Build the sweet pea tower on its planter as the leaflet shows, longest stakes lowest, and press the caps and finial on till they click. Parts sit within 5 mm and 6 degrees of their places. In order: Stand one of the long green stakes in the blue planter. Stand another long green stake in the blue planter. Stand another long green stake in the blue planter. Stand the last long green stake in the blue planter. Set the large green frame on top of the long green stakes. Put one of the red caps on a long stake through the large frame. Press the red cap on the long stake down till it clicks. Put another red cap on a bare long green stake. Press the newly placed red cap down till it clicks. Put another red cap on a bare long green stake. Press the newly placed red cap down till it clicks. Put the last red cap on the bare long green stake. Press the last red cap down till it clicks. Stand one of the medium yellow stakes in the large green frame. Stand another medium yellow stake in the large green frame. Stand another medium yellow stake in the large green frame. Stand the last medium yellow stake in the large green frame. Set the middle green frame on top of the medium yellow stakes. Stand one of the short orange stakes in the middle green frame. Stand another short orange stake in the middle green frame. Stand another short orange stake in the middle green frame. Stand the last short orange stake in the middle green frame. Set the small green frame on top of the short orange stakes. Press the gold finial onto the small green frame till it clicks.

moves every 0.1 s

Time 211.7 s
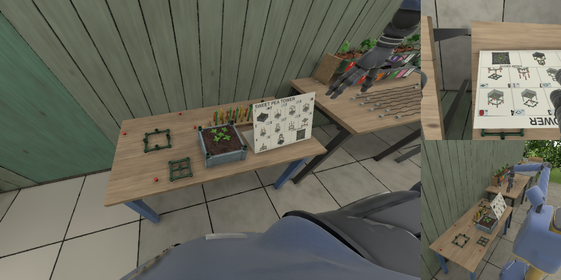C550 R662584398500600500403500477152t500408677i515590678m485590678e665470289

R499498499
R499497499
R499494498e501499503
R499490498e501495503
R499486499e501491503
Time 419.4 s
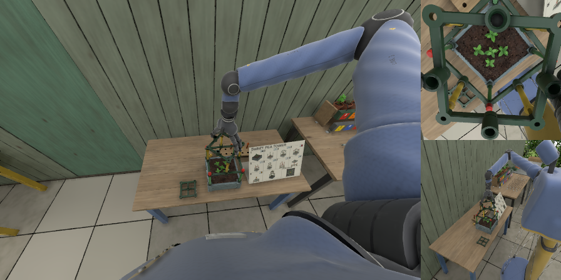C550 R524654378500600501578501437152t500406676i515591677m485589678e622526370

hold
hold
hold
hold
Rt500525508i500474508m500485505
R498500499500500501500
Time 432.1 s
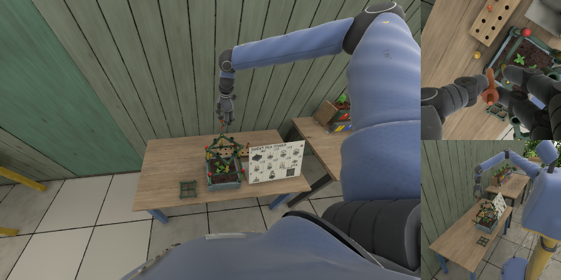C550 R523643413500600502558501418010t500486677i515524678m485512679e616522372

R492466460e509482492
R491475454e503474492
R491484449e501476493
R490492446499500500500e502489496
R490499446e501499499
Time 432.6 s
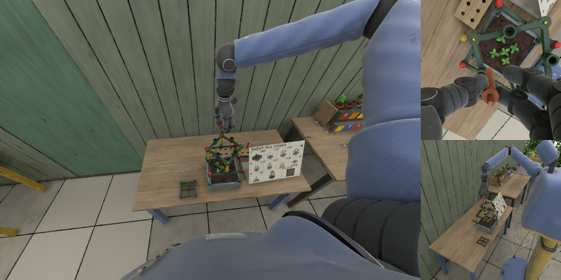C550 R519634390500600502558502418010t500486677i515524678m485512679e618511368

R491501448e499502501
R492502451e497502502
R493503461
R494504471
R496507482
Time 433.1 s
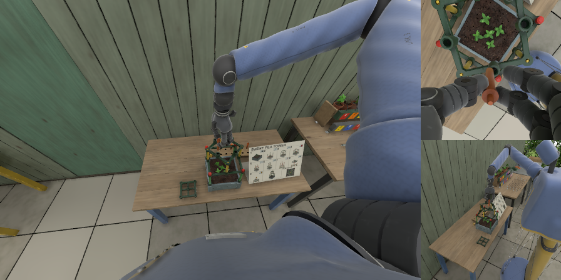C550 R515636366500600502558501418010t500486677i515524678m485512679e615511370

R497509490
R498506495
R499501498
hold
hold
hold
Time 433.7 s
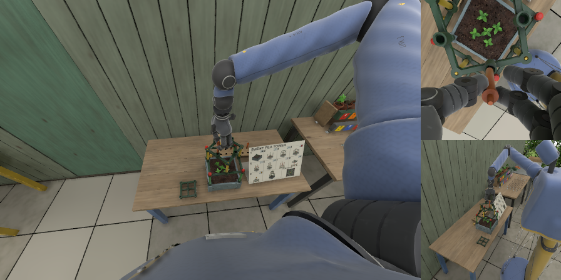C550 R515639365500600501557501418010t500486677i515524678m485512679e614513370

hold
R499500499
R499501499499500500500
R499501500
R499502500498500500500
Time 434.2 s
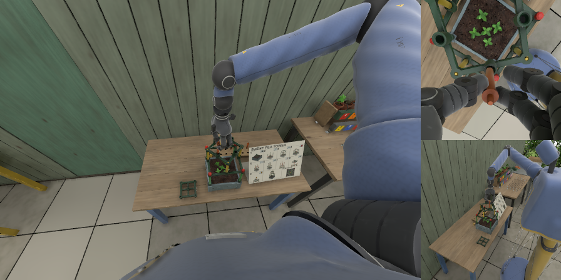C550 R515640365500600499558500418010t500486677i515524678m485512679e614513371

R499502499
R499503499
R499504498
R499504498
R499504498
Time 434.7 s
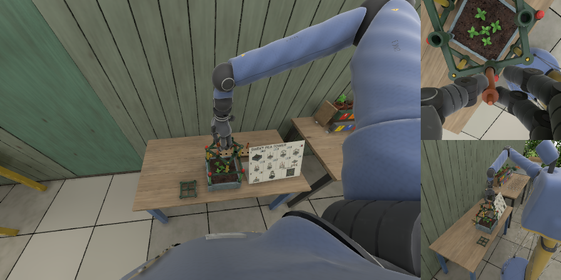C550 R515642365500600498558498418010t500486677i515524678m485512679e614515371

R499504499
R499503499
R499503499
R499504498
R499504498e500502500
